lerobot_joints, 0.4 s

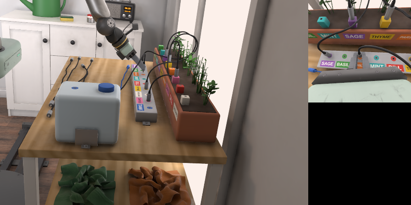R joints -33 45 -27 115 -23 -24 38, 647 104 76, 70 9 -70, 13 -99 0, 13. Torso joints 516. Base. Camera 540 -1276 470, 12 92 -37, 99 -9 10
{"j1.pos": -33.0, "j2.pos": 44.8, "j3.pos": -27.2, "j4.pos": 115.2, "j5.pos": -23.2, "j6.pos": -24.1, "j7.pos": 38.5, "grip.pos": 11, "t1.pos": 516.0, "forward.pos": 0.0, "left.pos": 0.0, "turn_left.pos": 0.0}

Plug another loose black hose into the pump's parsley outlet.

{"j1.pos": -33.5, "j2.pos": 46.3, "j3.pos": -27.8, "j4.pos": 115.1, "j5.pos": -21.8, "j6.pos": -25.6, "j7.pos": 37.9, "grip.pos": 0, "t1.pos": 516.0, "forward.pos": 0.0, "left.pos": -0.2, "turn_left.pos": 0.0}
